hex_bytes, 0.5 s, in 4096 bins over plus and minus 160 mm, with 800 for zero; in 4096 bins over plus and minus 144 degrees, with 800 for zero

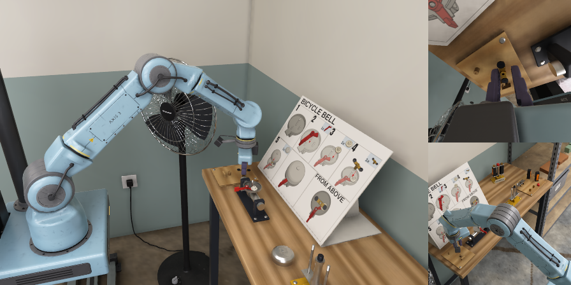R 107 600 987, 0 100 -1, -8 -1 -100, 19. Camera 642, 0 45 89, 100 -1 0

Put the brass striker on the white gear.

8008027FA800800800E79
